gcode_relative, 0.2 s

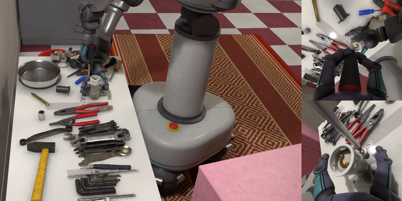R 334 7 46, 18 85 -50, 79 -42 -44, 83, tips 0 -49 96, 8 48 97, -8 48 97. L 356 -13 158, 1 -2 -100, -80 -60 0, 7, tips 0 10 95, 8 -5 94, -8 -12 96. Camera 475 1153 838, -24 -78 -58, -97 21 11

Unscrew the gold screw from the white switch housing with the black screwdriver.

T2 G91 G1 X-1.7 Y-0.2 Z-0.1 A0.0 B0.1 C-25.3 S0.0
